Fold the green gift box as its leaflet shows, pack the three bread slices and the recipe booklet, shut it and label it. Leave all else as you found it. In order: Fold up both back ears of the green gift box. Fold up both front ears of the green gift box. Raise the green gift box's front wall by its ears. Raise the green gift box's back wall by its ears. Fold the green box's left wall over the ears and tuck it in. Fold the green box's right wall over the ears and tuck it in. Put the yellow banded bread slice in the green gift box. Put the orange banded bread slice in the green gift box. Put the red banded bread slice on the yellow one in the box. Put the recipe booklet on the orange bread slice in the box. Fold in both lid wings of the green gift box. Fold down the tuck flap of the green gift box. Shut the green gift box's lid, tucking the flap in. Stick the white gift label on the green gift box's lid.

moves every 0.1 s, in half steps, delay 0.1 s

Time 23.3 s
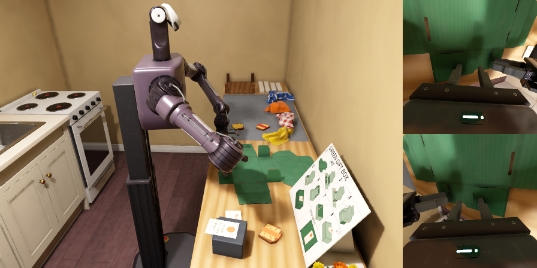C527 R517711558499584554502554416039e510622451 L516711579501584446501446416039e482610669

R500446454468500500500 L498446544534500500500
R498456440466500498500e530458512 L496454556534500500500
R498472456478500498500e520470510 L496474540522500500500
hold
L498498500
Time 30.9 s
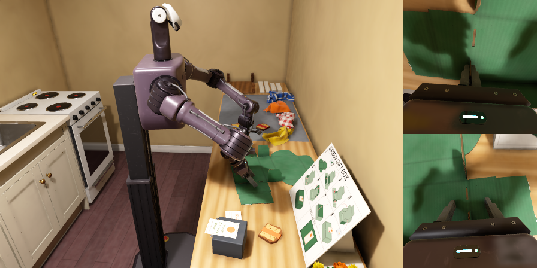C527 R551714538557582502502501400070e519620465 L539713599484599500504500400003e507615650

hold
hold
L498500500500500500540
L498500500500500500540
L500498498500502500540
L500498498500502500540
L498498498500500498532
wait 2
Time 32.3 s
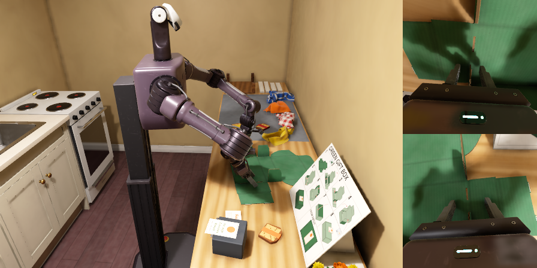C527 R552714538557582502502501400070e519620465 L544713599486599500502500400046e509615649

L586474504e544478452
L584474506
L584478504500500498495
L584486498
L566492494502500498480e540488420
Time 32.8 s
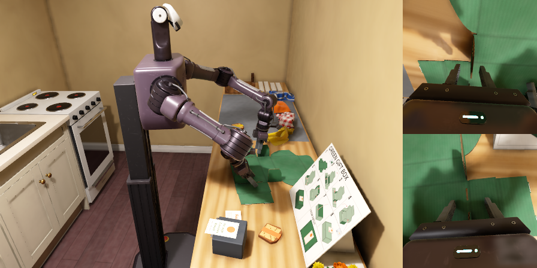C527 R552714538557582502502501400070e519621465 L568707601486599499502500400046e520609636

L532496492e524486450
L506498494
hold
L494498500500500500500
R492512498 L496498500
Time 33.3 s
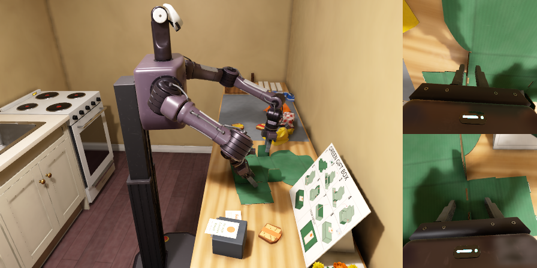C527 R552714538557582502502501400070e519621465 L577707599486599500502500400026e525607626

L498498498500500500475
L498500500
hold
hold
hold
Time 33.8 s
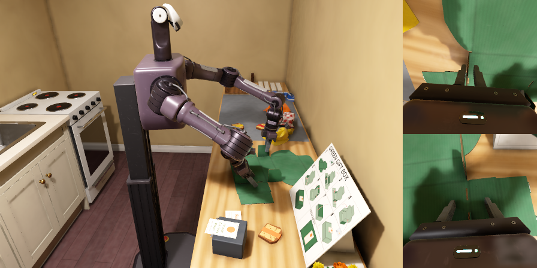C527 R552714538557582502502501400070e519621465 L577707599486599500502500400010e525607626

hold
L492496498500500492500
L486490498500500478500
L482486500500502468500
L480486500500502464500e450506582
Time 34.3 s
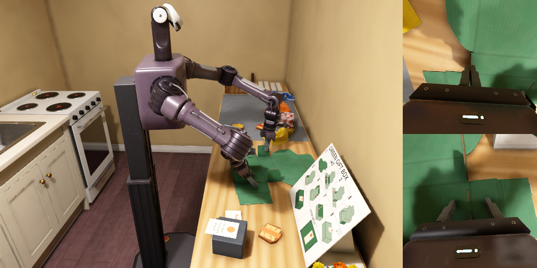C527 R552714538557582502502501400070e519621465 L576706599494600501502501400003e522606633

L480486498500502460500e446512574
L480488498500500460500
L480490498500500464500
L484492498500500470500
L488494498500500476500
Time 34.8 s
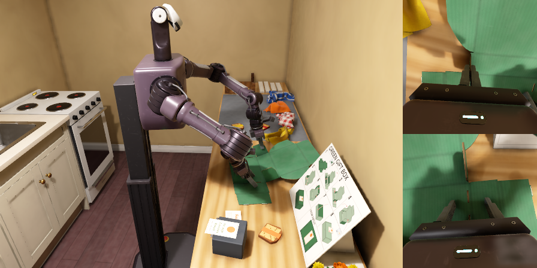C527 R552715539557582501502501400070e519621465 L571703599528596501502500400003e508607653

L490496498500502480500
L488496498500502476500
L484496498502502468500
L480498498502500466500
L480500498500500472500
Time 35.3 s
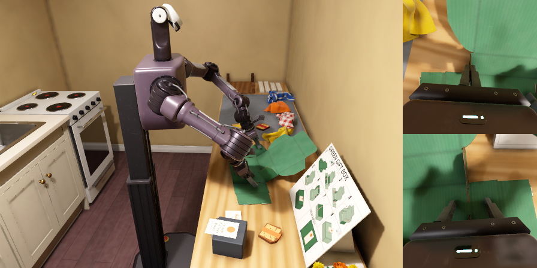C527 R552715539557582501502501400070e519621465 L568701599550587501502500400003e499608661

L484502498500502478500e486496510
L488502498500502480500
L488502496500500480500
L484504496502500474500
L482506496502502470500
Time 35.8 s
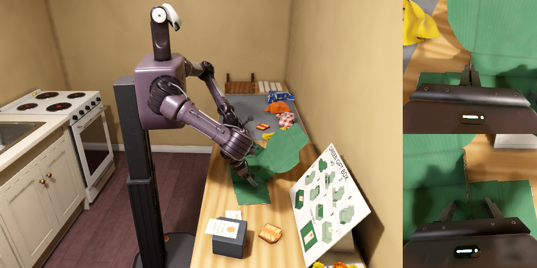C527 R551715539557582501502501400070e519621465 L564701599569573501502500400003e494608664

L482508498500502470500
L482510498502500470500e514552466
L478514498502500478500e496560472
L472524500500500494500e480542490
L466536498500500512500e472520508
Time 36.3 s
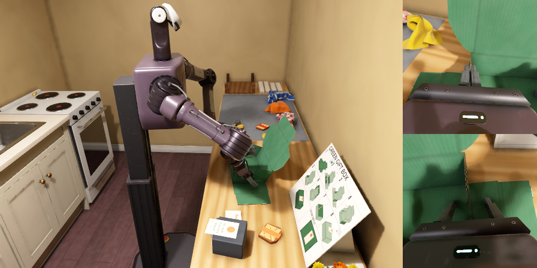C527 R551715539557582501502501400070e519621465 L559701599586550501502500400003e497618658

L462546498502500526500e472502518
R494508498500500496470 L470542500500500528500
R494510500 L484530500500500520500
R496510502498498496460 L492520500
R494508504498498496460
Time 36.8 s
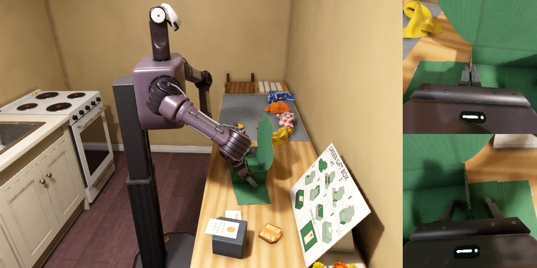C527 R551715538557582501501501400070e519621465 L553706599581559502502500400003e492619660

R494508506500500496460
R494508504500500496460
R494508502500500496460
hold
hold
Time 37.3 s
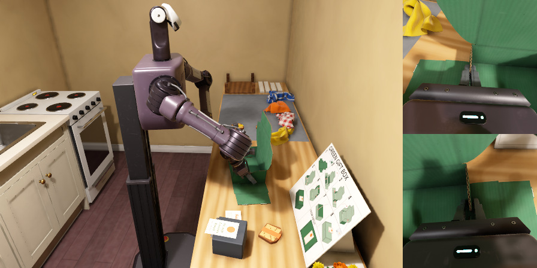C527 R551715539557582502502501400011e519621465 L553707599580560502502500400003e491619660

hold
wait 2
R494506504 L498508500
L498504500500502504523
L498502500
hold
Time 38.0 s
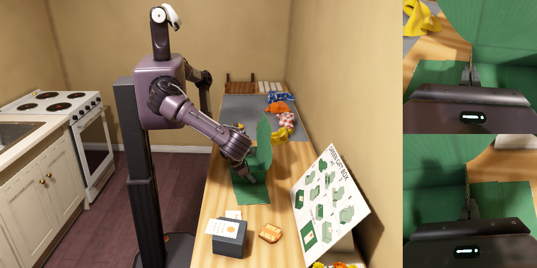C527 R551714539557582501502500400002e519621465 L553707599580560501502500400003e491619661

hold
L498502498500500504500
L500500498
L498492498500500502500
L490460498500500510500
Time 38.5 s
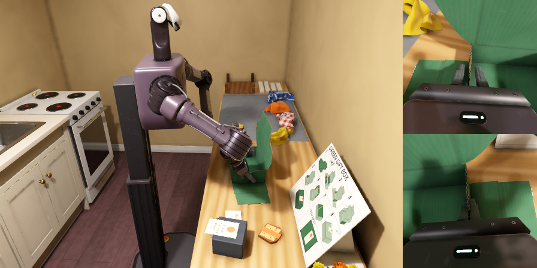C527 R551714539557582502502500400002e519621465 L553707599579561501502500400026e491618661

L482428500500500518500
L482426510496502520500
L484440520494502520492
L486460540490504524500
L488482564486506526487
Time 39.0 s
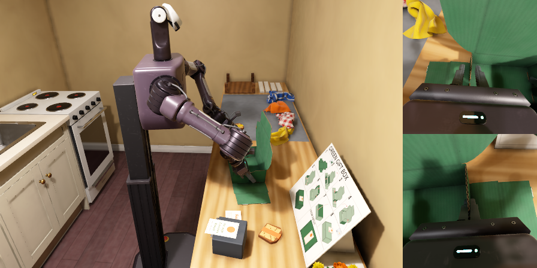C527 R551714539557582502502500400002e519621465 L549692601569572499501498400026e480605672

L490496580482504530500
R496504498504502496500 L490500584480504530493
R496504498506502496500 L488498582480506530500
R496504498510502496500 L488496580482506530493
R496504498514500496500 L490494578482504528500
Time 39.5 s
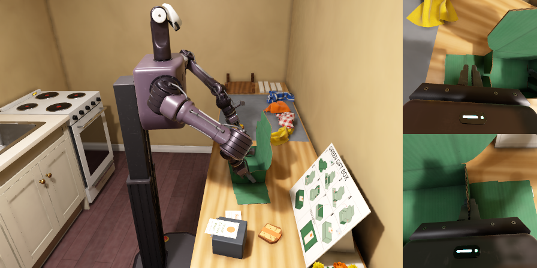C527 R551714539557582503502502400002e519620465 L547689622548586483499481402008e464591677

R496504498516500496500 L490496578480504528500
R496506496518500496500 L490514564480506526500
R496504496518502496500 L494540542482506522500
R496504496514502496500e498492488 L496564518482506516500
R496504498510500496500 L498580500484504512500
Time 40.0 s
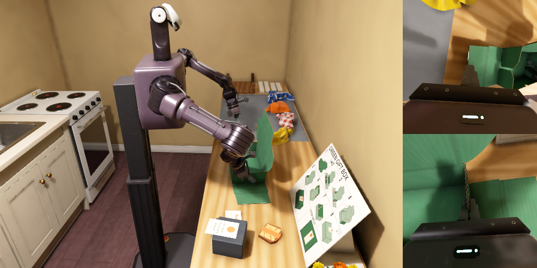C527 R551714539557581514502516401002e521614461 L545693641524591465501464407000e465591677

R498504498508500496500e496504494 L498572472480504506500e554534486
L498552438472502502500e546532486
R498506498498502496500 L500514432474500498500
R498506500490502496500 L496478442482500500500
R498506500484500496500 L500462448
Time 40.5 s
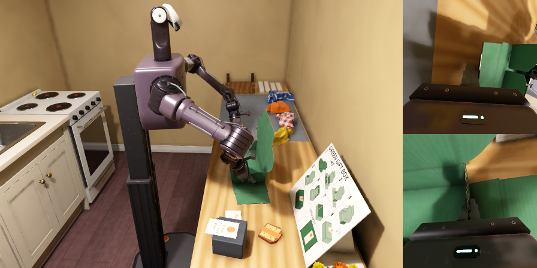C527 R551714539557580517502520402002e519615458 L545708632518582446501445417000e476599675

R498506500482500496500 L500470442498500500515
R498506500482502496500 L500482436
R498506500484502496500 L500490438504500498535
R498506500488500496500 L500492446510500498500
R498506500492500496500 L500488452516500500540
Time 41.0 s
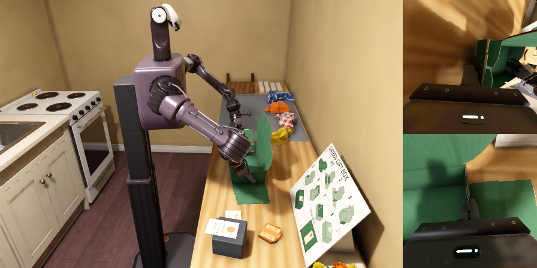C527 R551714539557582504502504400002e518622462 L545702616518580443501442418000e475598675

Re506500514 L500478462520500502534
L500464470520500500500
L500462472516498496500
L498472468508496492500
L500490456506494488500
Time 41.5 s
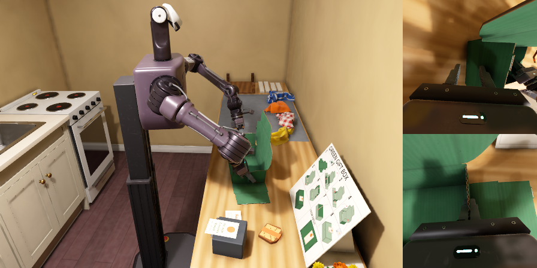C527 R551714539558582502502501400002e518622464 L545695607520589458502457410045e478597674

L502508444506494486500
L502518446510494482500
L504524464518494480494e528520486
L502530482524494480500e530520484
L502538492528494482490
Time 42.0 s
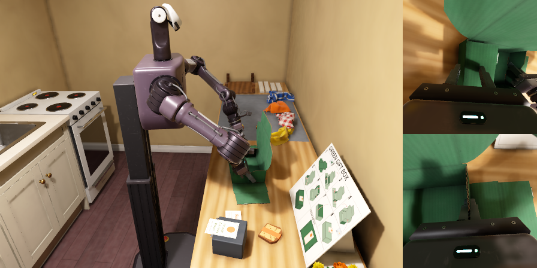C527 R551714539558582501502500400002e517623464 L546697597535588469501467406045e482601672

L500550500532496488500
L500558504534498494500
L502560502530500494500
L504552502524500490500
L502538502514500492500
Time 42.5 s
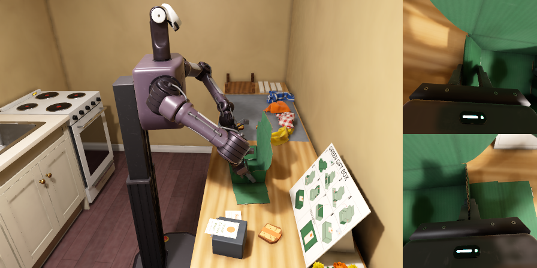C527 R551714539558582501501500400002e517623464 L547708596547588495502494400036e491609665

L500518502506500496489
L498506504
L498502508500500500478
L498500512
L498498512
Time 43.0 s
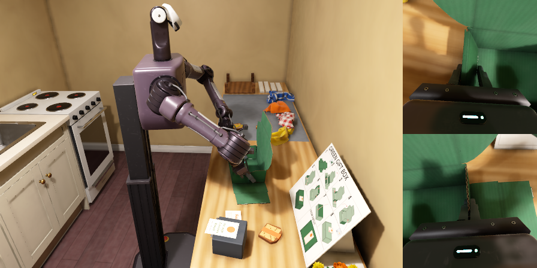C527 R551714539558581501502500400002e518623464 L548713597550586501502500400034e493612663

L498498504
L500498500500500500497
L500498498
L500498496500500500488
hold
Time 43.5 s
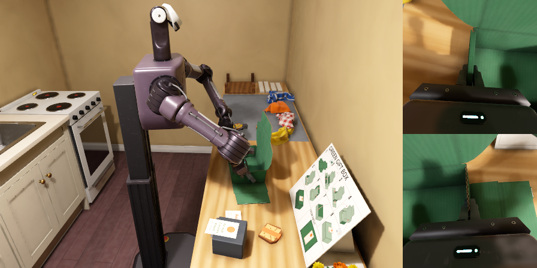C527 R551714539558582501502500400002e518623464 L548713599550586501502500400012e492612664

hold
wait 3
L498506496500502500507
L498512496
L498516496
L498520496500500500507
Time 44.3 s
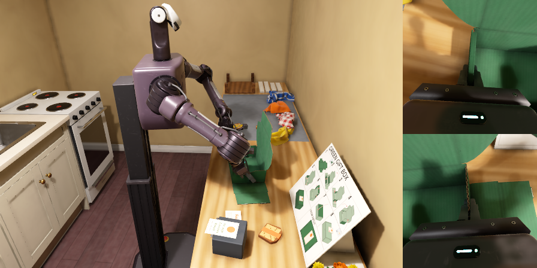C527 R551714539558582501502500400002e518623464 L548713599550586501502500400010e492612664

L498524496
L498524496
L498524496
L498524496
L498524496
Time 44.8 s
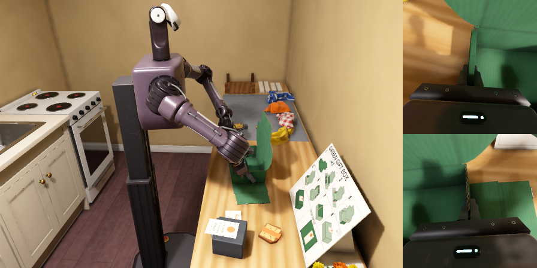C527 R551714539558581501502500400002e518623464 L548714599549587501502500400010e492612664

L500526496
hold
hold
hold
L500526496
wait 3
R496506498500500498533 L500514496500500498508e508502494
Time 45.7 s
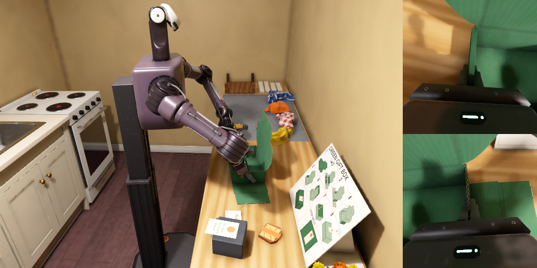C527 R551714539558581501502500400002e518623464 L548714599549587501502500400010e492613663

L500506496e506500496
R496504498 L500504496e504500498
R496500498 L500502496
R496498498
R496494498
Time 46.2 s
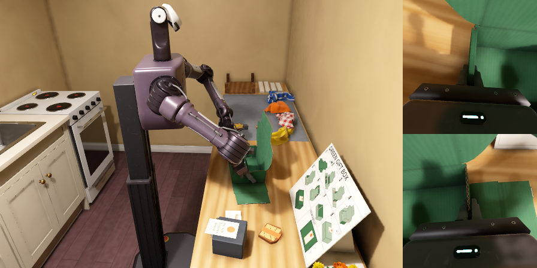C527 R551714539558582501502500400015e517623464 L548714599548588501502500400010e493612664

R496492498
R498492498
L500510498
L500514498
R500500500 L500520498
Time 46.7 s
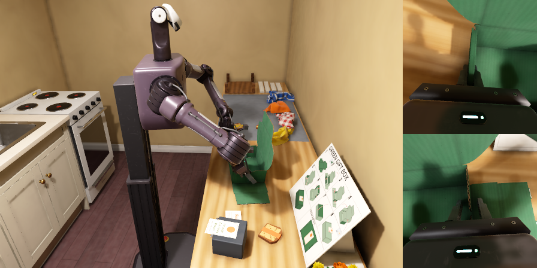C527 R551713539559581501502500400035e517623463 L548714599548588501502500400010e493612664

L500524498
L500528498
L500530498
hold
hold
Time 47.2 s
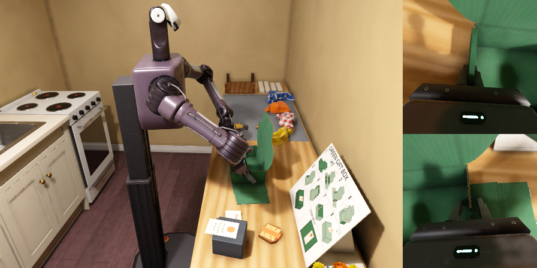C527 R551713539559581501502500400035e517623464 L548715599548588501502500400010e493612663

hold
hold
hold
hold
hold
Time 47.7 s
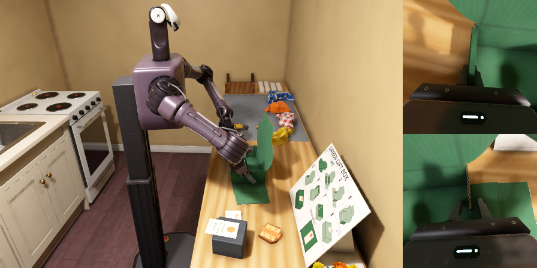C527 R551713539559581501502500400035e517623464 L548715599548588501502500400010e493612663

hold
hold
hold
hold
hold
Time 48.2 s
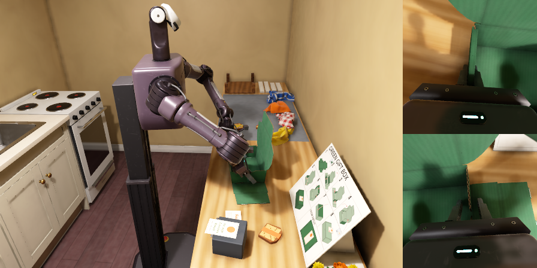C527 R551713539559581501502500400035e517623464 L548715599548588501502500400010e493612663

hold
R502500500
hold
hold
hold
hold
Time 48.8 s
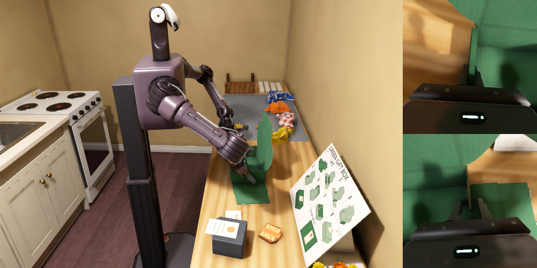C527 R551713539559581501502500400035e517623464 L548715599548588501502500400010e493612663

hold
R502502500
hold
R500500500 L502522498500502494490
L502510498
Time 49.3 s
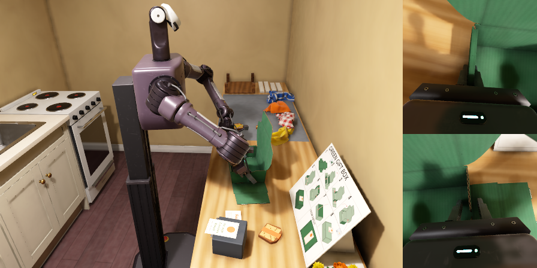C527 R551713539559581501502500400035e517623464 L548715599547588501502500400010e493612663

R498494500 L502496498
R492460500500500504500e488506484 L502492498
R484422500500500510500e474522478
R480410496500500510500e468536488
R482414492500500510492e472540506
